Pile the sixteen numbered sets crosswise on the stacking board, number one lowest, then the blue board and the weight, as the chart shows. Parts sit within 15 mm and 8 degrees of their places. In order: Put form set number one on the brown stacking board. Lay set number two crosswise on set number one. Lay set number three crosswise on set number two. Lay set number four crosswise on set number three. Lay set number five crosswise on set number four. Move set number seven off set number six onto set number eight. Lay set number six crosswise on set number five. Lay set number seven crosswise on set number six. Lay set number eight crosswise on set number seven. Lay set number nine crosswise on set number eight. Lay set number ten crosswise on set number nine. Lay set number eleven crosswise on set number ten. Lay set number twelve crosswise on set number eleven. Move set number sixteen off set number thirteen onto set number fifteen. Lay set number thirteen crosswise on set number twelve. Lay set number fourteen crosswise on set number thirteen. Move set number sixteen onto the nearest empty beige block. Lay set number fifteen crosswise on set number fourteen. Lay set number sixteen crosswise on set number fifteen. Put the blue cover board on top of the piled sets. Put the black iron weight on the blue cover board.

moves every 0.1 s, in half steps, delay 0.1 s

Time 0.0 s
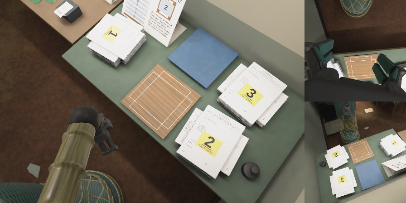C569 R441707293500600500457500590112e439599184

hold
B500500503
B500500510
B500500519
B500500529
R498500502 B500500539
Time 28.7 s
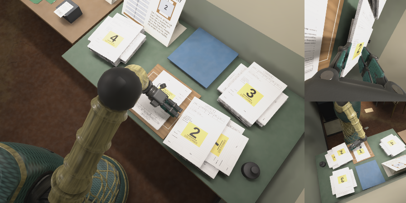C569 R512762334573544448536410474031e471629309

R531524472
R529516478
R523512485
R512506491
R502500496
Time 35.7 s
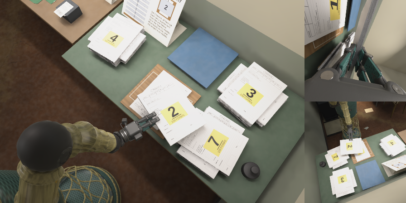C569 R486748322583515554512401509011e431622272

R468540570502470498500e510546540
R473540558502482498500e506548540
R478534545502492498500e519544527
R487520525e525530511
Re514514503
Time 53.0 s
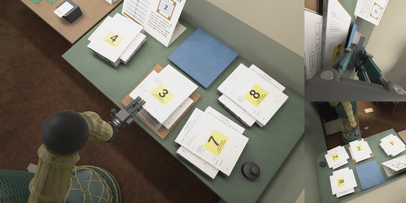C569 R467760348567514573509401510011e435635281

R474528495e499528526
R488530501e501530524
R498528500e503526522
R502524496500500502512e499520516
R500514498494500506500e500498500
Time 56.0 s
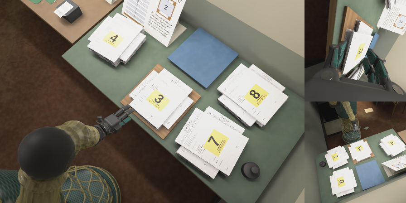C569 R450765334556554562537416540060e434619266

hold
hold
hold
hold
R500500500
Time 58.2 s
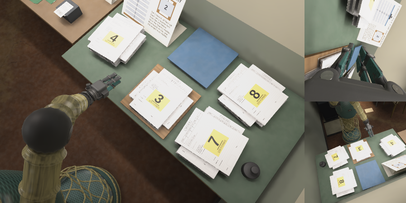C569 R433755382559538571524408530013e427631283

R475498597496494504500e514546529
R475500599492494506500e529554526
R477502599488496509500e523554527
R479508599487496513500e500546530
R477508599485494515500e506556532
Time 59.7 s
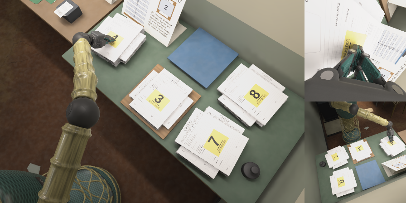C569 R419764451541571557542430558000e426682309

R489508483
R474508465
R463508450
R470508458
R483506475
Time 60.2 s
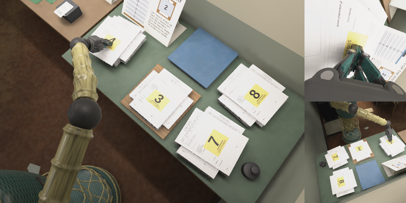C569 R415765445541570558541429557000e429677307

R491494488
R489480487500500500516
R470470464508500496500
R447472439515500489531e507458484
R434476429517502485500e505464484
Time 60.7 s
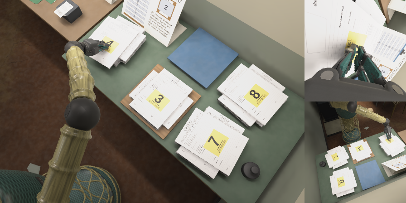C569 R409762438542568560540427555016e429670304

R434480429519502487519
R434486429519500487500e490472493
R434490429519500485517e498496498
R442494435517502487500e498508504
R451496447515502489500e506522508
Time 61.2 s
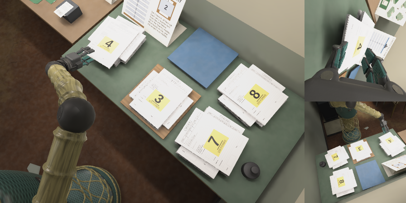C569 R391756418550550571529413541059e429662301

R470498470e508522506
R491502488e502508502
R500500500500500498500e500504502
R500500500e500504502
hold
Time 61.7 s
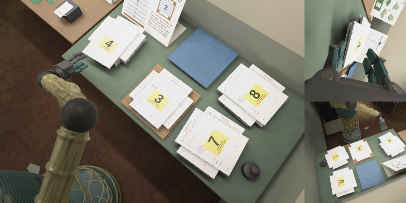C569 R384756411553543574525409535060e430665302

hold
hold
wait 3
R526524503500498500478
R549544509500496500474
R549546519
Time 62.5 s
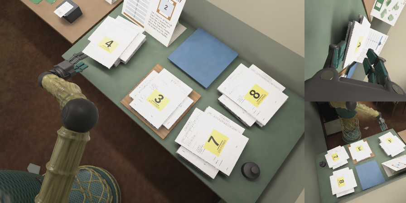C569 R385756411553542574524409535060e431666302

R538534528
R528528535500498500500
R528524539
R526520537
R520514529
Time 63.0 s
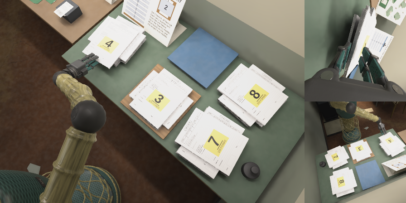C569 R397768419551542575524409535034e435674304

R509506516
hold
hold
R500500498500500500466
hold
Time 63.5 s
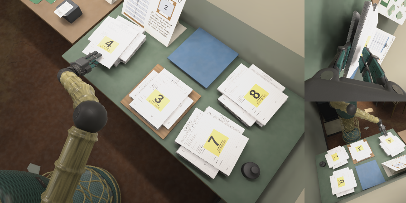C569 R400770423551542575524409535034e434677304

hold
R500500500500500500500
R498500500
R498488500502500498500
R498474498508500496500
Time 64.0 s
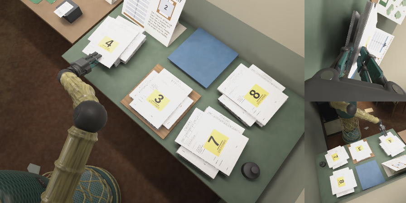C569 R400770423551541575523409533023e434677305

R498462496512500491500
R496452494515500489500
R496440494517500489500e516494491
R496434492517500489500e525500489
R500442492514500491500e512488491
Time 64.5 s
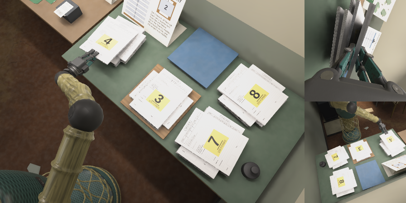C569 R399760423555525580514403521013e433674304

R496452492510500493500
R494468496508500494500
R498486498
hold
hold
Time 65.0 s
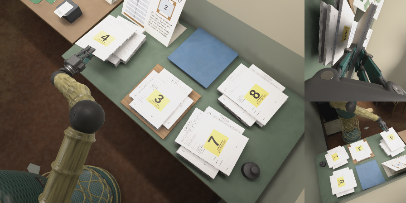C569 R398749421556516582509401513011e434671302

R500496498506500496500
hold
R500498500 B500500505
R500496500506500498500 B500500520
R496496500 B500500537
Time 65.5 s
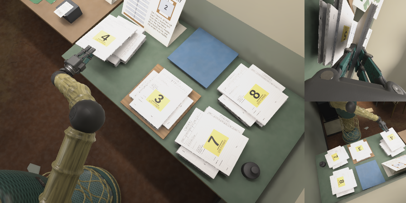C569 R397749421555515582508401512011e434671303

R492498502 B500500547
R494498500 B500500548
B500500538
B500500519
hold
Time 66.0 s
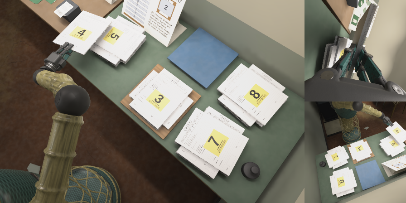C569 R366749429543514589507401513011e418671318

R508496500
hold
hold
R498496498
hold
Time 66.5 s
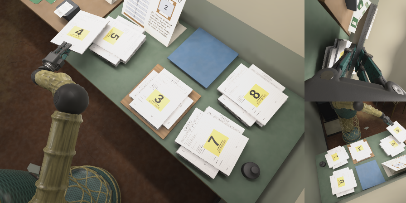C569 R363749430541514590506401513011e418671319

hold
hold
R531488482504514498500
R564480466502528500500
R580478462502534500500
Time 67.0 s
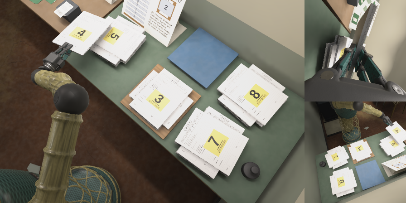C569 R368747427548515586507401513011e419671318

R580482464502534500500
R576484466502534500500
R572484468502536500500
R570486470502536500500
R568488470502536500500
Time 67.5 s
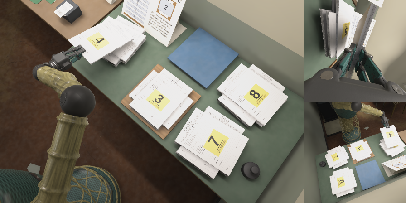C569 R389743417575519564515402512011e425669316

R567488472502536500500
R565490472502534500500e510502497
R565490472502534498500e494484496
R565490472502536498500e474466495
R561490473502536498500e464460496
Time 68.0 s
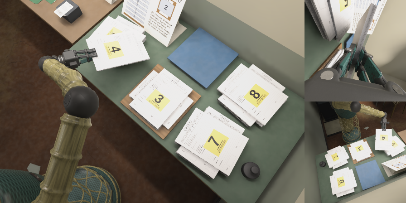C569 R407741410591523534522403507011e428670315

R561490473502536498500e466466498
R563490475502536498500e478476497
R565492474502536500500e476480499
R563494473502534498500e470478500
R563492473502534498500e478486501
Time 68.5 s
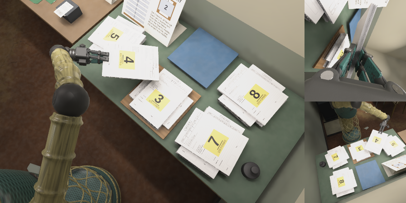C569 R425740403596527499527404498011e422662314

R565494472502536498500e482494503
R567496474502536498500e494504504
R567498472500534498500e504510504
R568500470500534498500e502510504
R572502470502534498500e500512506
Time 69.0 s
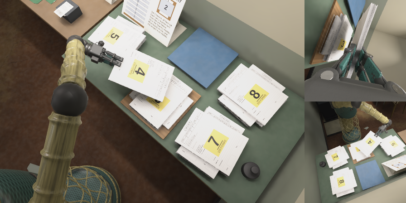C569 R443740395589530465528405488011e421662314

R576504470500536498500e502518508
R578510468500534498500e515526509
R578514468500530498500e510522507
R570514470500520498500e512516505
R555512477500510496500e518514501
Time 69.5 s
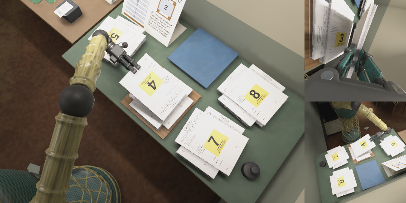C569 R464743386572534439525406477011e425667315

R531508486e510512503
Re500508506
hold
R496496498494500496500
hold
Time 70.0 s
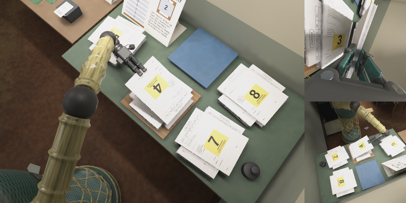C569 R470745384570534437524406476011e428668314

R500498500494500496500
hold
hold
R500496500496500496500
hold
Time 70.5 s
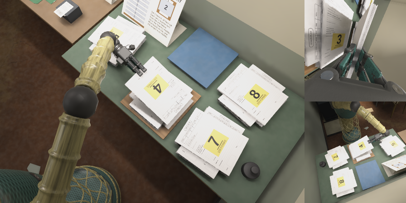C569 R470745384570532437524405478011e428669315

R504512498
R510536491
R512548491
R508542496496500496500
R500530498
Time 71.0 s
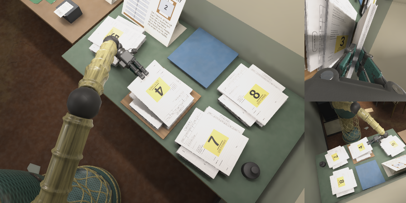C569 R472753383570532436524405479011e429672315

R496522500
R494526502504500504512
R492536504511500511500
R494540504515500515526
R496540502515500517500
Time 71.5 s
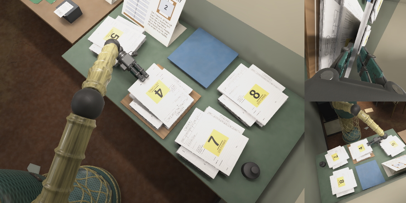C569 R471762384569538438528408475029e431677316

R498540500515500519508
R500540498515500517500
R498530500513500511500
R490514507506500506500
R485502513
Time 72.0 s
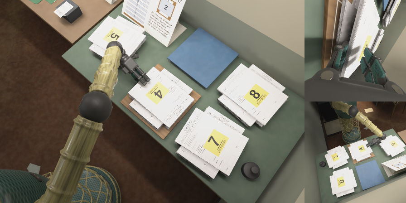C569 R470772384562554444540416464045e438678314

R481498515
R483498513
R485498513
R479494519
R467492528
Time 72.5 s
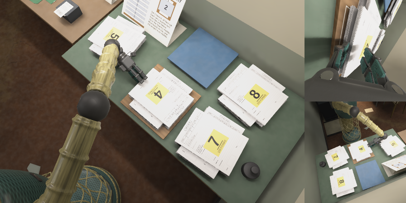C569 R466772388562555444541416464044e435680315

R462476534500500500516
R462450532
R473446523
R488472509
R498496502
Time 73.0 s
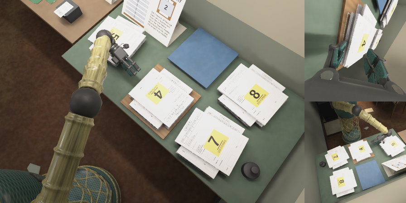C569 R457762395562555444541416463060e427681319

hold
hold
hold
hold
hold
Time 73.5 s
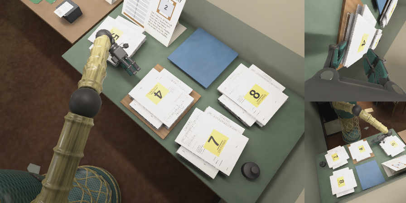C569 R457762396562555444541416464060e427681319

R485488521502484502500
R468476544502470504496
R461474548502466502500
R464482546502464502490
R468486542502462504500e476462497
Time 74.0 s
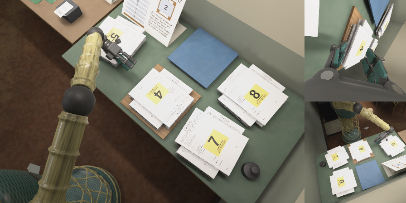C569 R452759403570556456548417470056e422677319

R472488540502462506491
R472490538502464506500
R472492536502464504492
R474494535502464504500
R474494533502462506492
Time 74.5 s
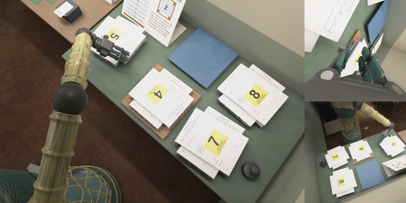C569 R443756415579560485559420490031e418668318

R474496533502462506500
R478496533500464504491
R478498533500464504500
R476500533500464506494
R478500533500464506500
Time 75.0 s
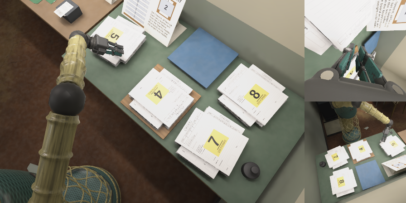C569 R437755425576563513562423511011e419662315

R478502533498462504493
R478506535498462504500
R478508535498464506500
R478508537498464506500
R480510539498462504500
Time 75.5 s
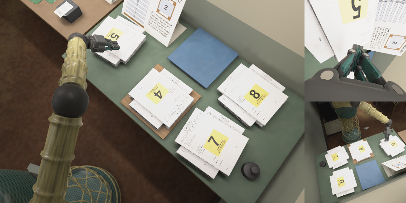C569 R430756434565567536558426533000e423660313

R478514541498462504500
R478516543498464504500
R481522547498464504500
R483528549498464504500e515534509
R485528547498474502500
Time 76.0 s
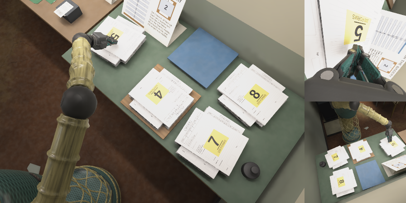C569 R424761447547570554546429553000e428664313

R486528541500484502500
R491530525
R498532506
R498520494
R491506484
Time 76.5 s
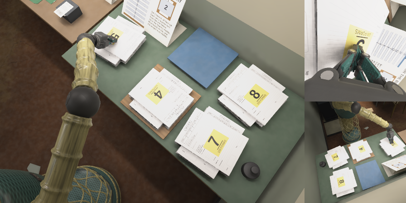C569 R422768454540571558541429558000e428673316

R480508471
R472508457
R469508454
R470508456498500502500
R469508454
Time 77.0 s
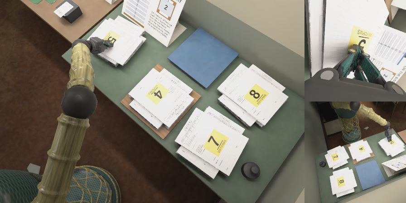C569 R416768444541570559540429557000e428667314

R469508454
R476508467
R485504481
R491492488
R489476487500500500520
